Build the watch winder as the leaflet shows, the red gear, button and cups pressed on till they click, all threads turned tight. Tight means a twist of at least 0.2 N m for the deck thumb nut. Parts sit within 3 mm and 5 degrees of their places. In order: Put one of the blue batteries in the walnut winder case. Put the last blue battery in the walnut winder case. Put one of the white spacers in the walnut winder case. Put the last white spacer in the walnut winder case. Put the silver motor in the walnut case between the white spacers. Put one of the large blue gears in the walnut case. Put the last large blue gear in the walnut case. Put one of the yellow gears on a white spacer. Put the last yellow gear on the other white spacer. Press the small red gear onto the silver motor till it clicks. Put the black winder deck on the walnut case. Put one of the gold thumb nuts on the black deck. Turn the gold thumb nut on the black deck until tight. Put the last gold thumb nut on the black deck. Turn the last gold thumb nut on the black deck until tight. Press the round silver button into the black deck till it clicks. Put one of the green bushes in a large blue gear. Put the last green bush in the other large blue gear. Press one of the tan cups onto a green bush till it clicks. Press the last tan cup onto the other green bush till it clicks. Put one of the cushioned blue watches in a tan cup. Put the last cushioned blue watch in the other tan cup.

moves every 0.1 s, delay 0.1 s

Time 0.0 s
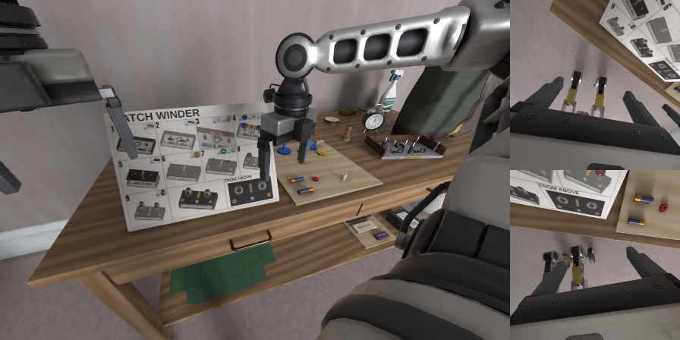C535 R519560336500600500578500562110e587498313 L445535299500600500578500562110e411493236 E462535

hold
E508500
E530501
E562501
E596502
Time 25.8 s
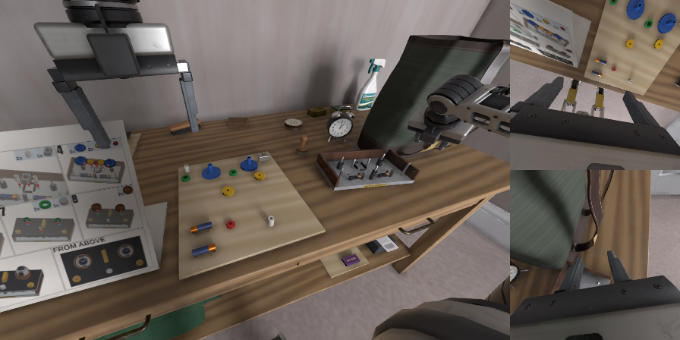C538 R633569369553574541561500421045e623531277 L464533311500600500591500541110e416491259 E476538

R517510509
R517511510
R515511510
R512511509
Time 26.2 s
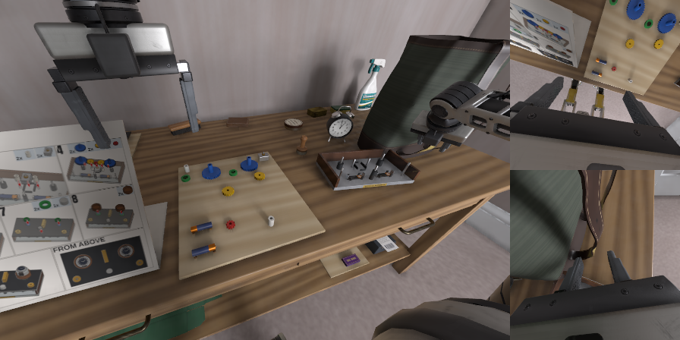C538 R640573373553574541561500421045e622532280 L464533311500600500591500541110e416491259 E476538

R510512507
R508511505
R506508505
R503504503
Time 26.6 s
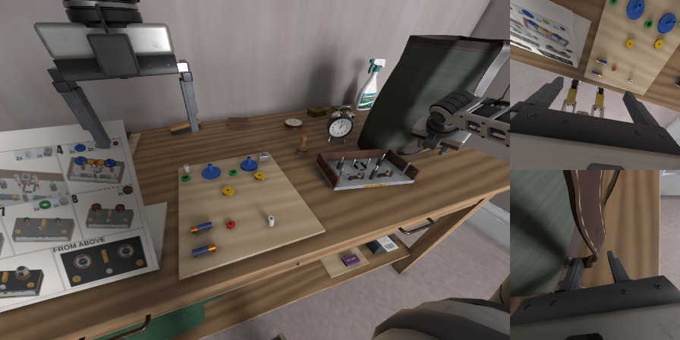C539 R645578376553574541561500421045e621532282 L464533311500600500591500541110e416491259 E476538

hold
hold
R500500500500500500460
R500500500500500500460
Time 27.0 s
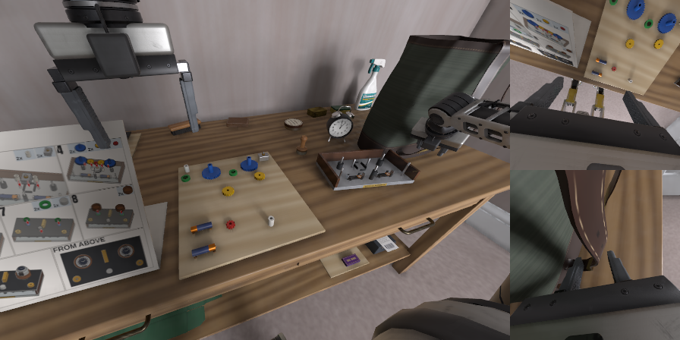C538 R645579377553574541561500421045e621533283 L464533311500600500591500541110e416491259 E476538

R500500500500500500460
R500500500500500500488
hold
hold
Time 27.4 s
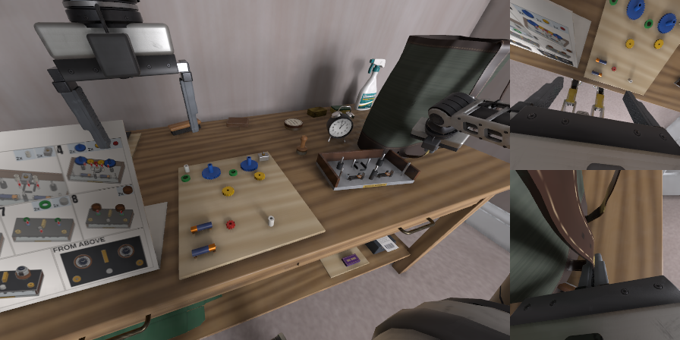C538 R645579377553574541561500421002e621533283 L464533311500600500591500541110e416491259 E476538

hold
hold
R501495502
R503490504
R503487506
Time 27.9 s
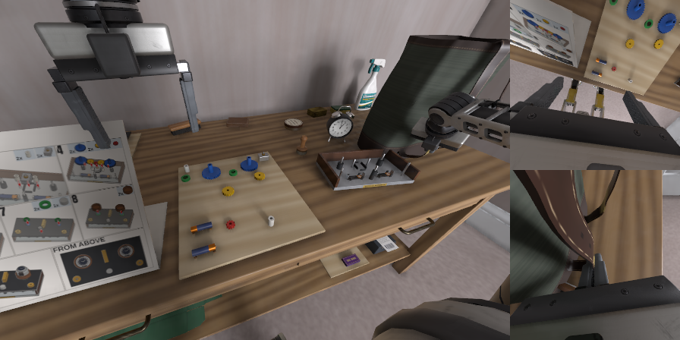C538 R645578378553574541561500421002e620533283 L464533311500600500591500541110e416491259 E476538

R504485506
R504484507
R504484507
R504484507
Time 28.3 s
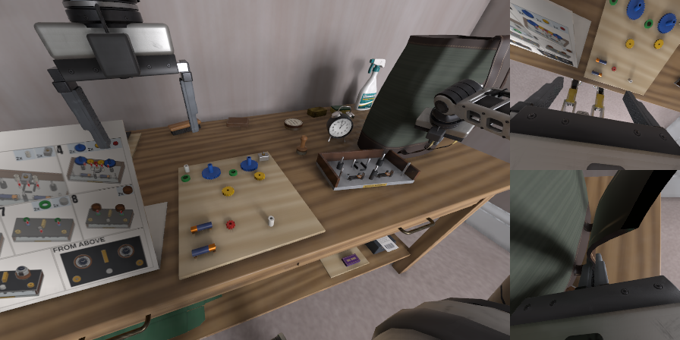C538 R647572380553574541561500421002e619533286 L464533311500600500591500541110e416491259 E476538

R504484506
R504486505
R504488504
R502492503
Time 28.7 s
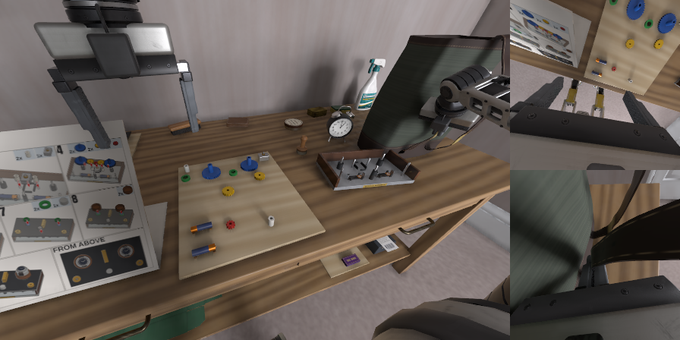C539 R648566383552575541561500421002e618533289 L464533311500600500591500541110e416491259 E476538

R502496500500501499500
hold
hold
hold
R506494500
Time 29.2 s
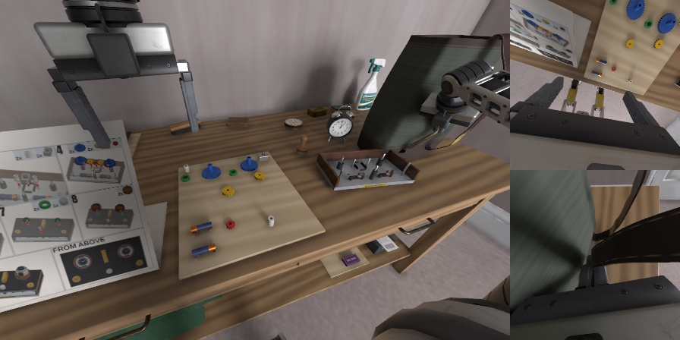C539 R649564384553575541561500421002e617533290 L464533311500600500591500541110e416491259 E476538

R510490501
R514486502
R516482502
R517481501e495496506
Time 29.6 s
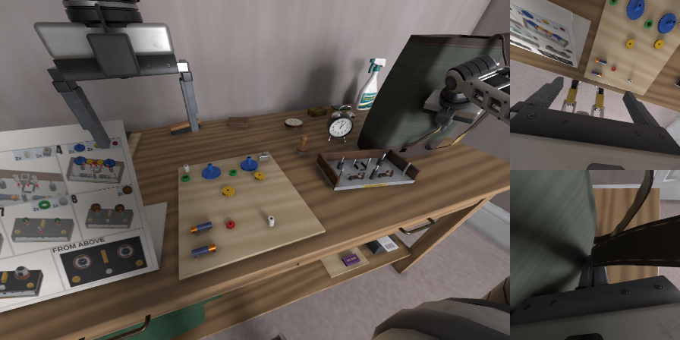C539 R651562385552575541562500421002e616533292 L464533311500600500591500541110e416491258 E476538

R516482500e496495504
R511487500e498497502
Re499499499
hold
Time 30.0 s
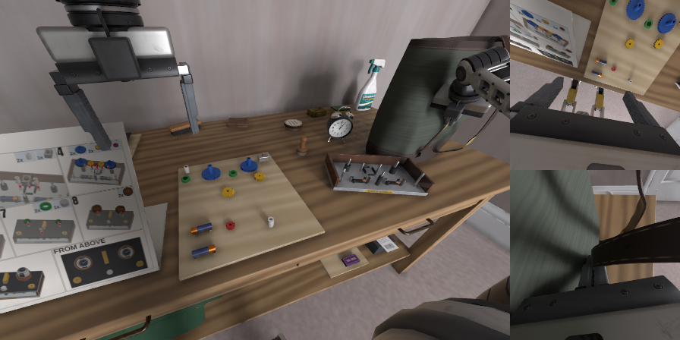C539 R655559386551576539561499421002e614533294 L464533311500600500591500541110e416492259 E476538

hold
hold
hold
hold
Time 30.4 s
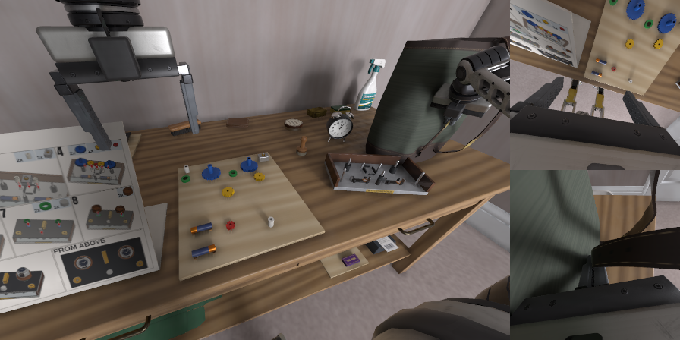C539 R655559386552576539561499421002e614533294 L464533311500600500591500541110e416492259 E476538

hold
hold
hold
hold
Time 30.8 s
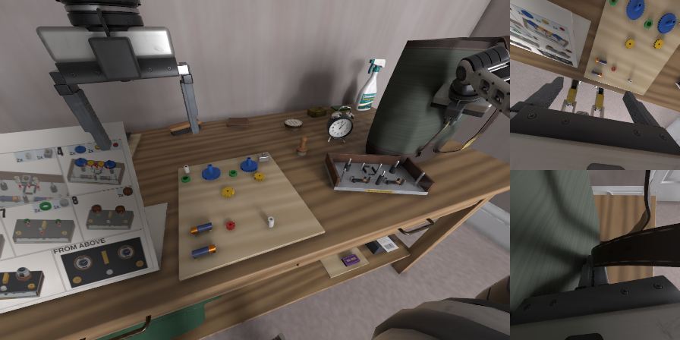C539 R655559386552576539561499421002e614533294 L464533311500600500591500541110e416492259 E476538

hold
hold
hold
hold
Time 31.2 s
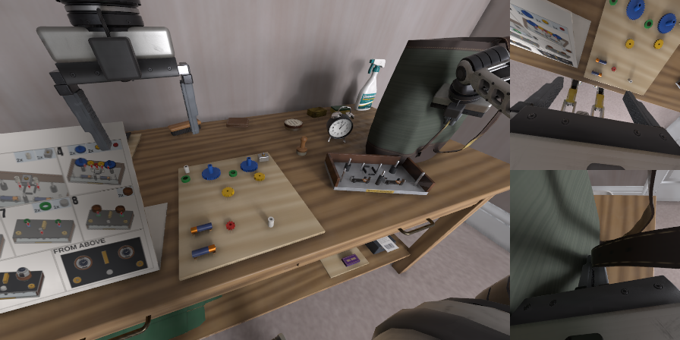C539 R655559386552576539561499421002e614533294 L464533311500600500591500541110e416492259 E476538

hold
hold
hold
hold
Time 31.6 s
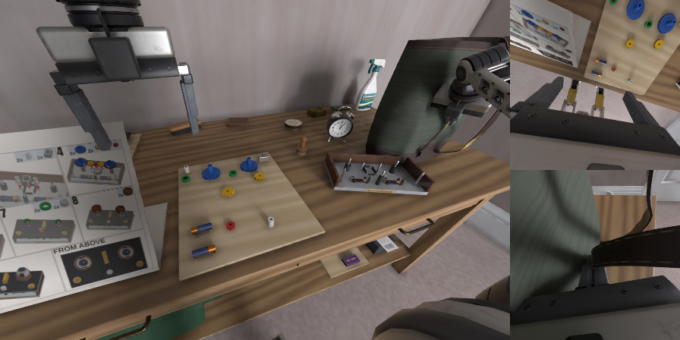C539 R655559386552576539561499421002e614533294 L464534311500600500591500541110e416492259 E476538

hold
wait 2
R503496496
R503501493
R503507490
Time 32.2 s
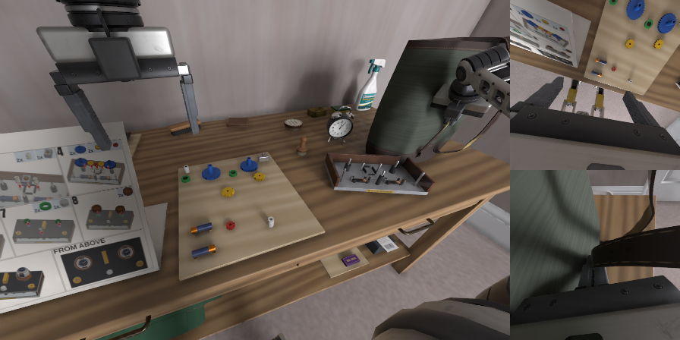C539 R655560385552576539561499421002e615533294 L464534311500600500591500541110e416492259 E476538

R502511489
R501514488
R500516489
R499515490
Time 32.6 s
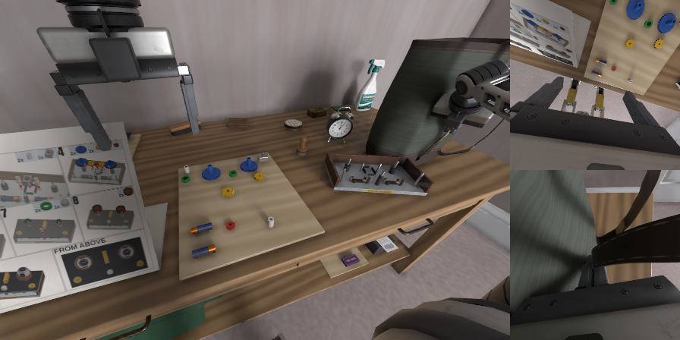C539 R656565381553574541561500421002e618533288 L464534311500600500591500541110e416492259 E476538

R499513492500500500540
R499507495500500501540
R500503498500500501540
R500500500500500500514
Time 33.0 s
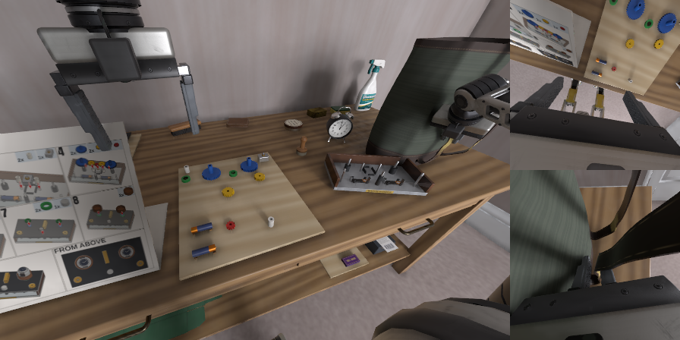C538 R656570378553574541561500421032e620533284 L464534311500600500591500541110e416492259 E476538

R500500500
hold
R499500499500500500497
R494499496
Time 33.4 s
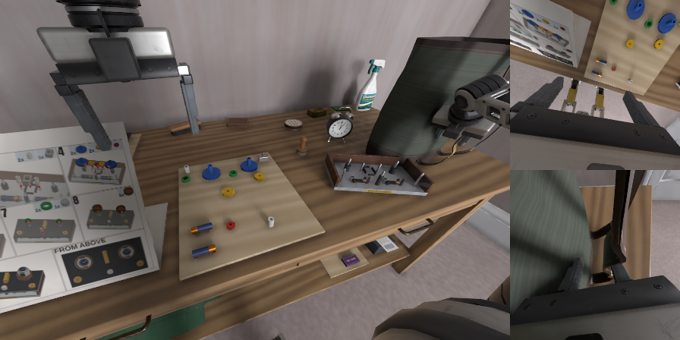C538 R656570378553574541561500421046e620533284 L464534311500600500591500541110e416492259 E476538

R488499491500500500497e505501490
R481498484e507501484
R476498480499499500497e508500481
R476501482498497501500
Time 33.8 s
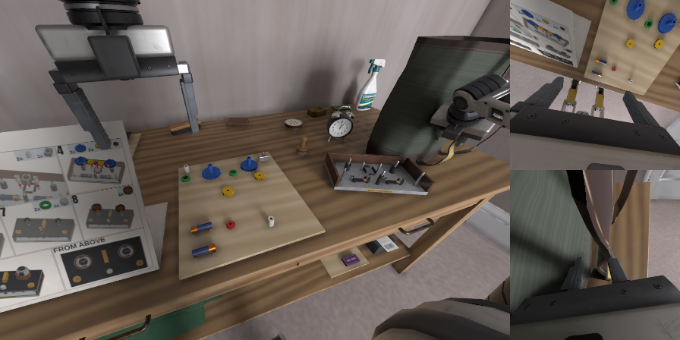C539 R651569374553574541561500421040e622532279 L464533311500600500591500541110e416492259 E476538

R479505487497494502500
R485507493495490503500
R490505496494486503496
R491505498494484504500
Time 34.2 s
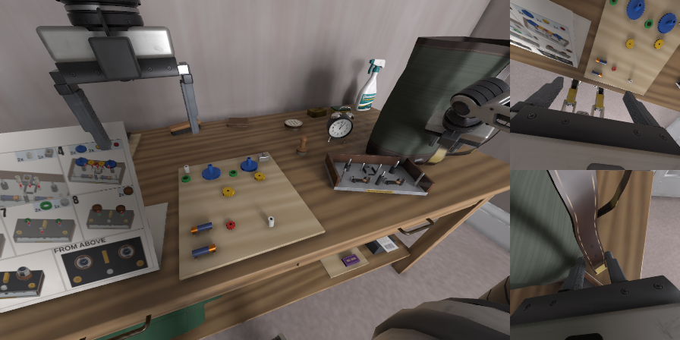C538 R642571368548577542568498426037e624532273 L464533311500600500591500541110e416492259 E476538

R491506498493484504497
R492507498493484504500
R492507498493484504497
R492507498493484504500
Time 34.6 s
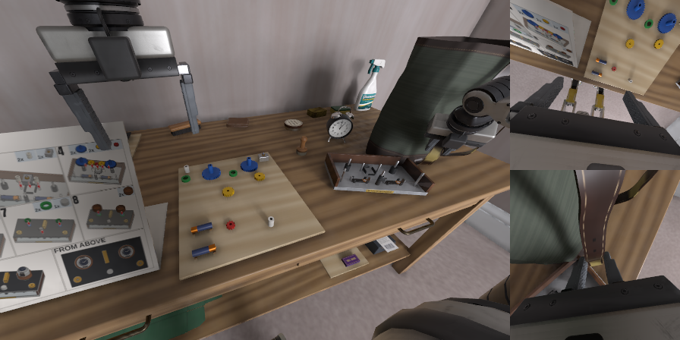C539 R638573367533583544583496445030e625532271 L464533311500600500591500541110e416492259 E476538

R492507498493484504495
R491508498493484504500
R491508498493484504497
R492507498493484504500
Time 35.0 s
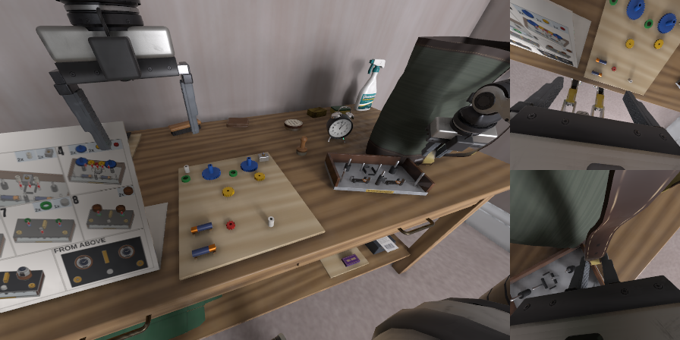C538 R635577366518589541594497467023e624532271 L464533311500600500591500541110e416492259 E476538

R493506497494485504500
R495504498495489503500
R497503499497493502500
R498502500
